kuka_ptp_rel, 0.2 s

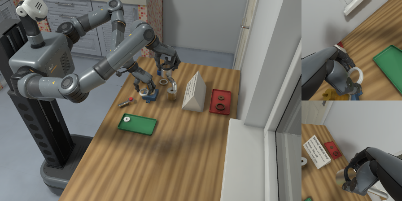R joints 96 37 -51 59 -111 83 -161, 675 -3 362, 4 -9 -100, 94 34 1, 43, tips 17 15 124, 26 74 125, 6 74 125, -14 43 57. L joints 93 65 -97 128 51 -65 93, 546 62 138, 1 0 -100, -100 7 -1, 45, tips 16 -11 124, 26 -72 125, 6 -72 125, -13 -42 57. Torso joints 591. Base. Camera 840 -940 1077, -18 69 -70, 98 22 -4

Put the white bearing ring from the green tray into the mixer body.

R: PTP_REL {A1 0.04, A2 0.02, A3 0.03, A4 -0.08, A5 0.04, A6 0.02, A7 -0.08}
R: GRIP(27.6)
L: PTP_REL {A1 1.12, A2 8.62, A3 0.62, A4 2.74, A5 3.98, A6 2.84, A7 -6.79}
L: GRIP(30.5)
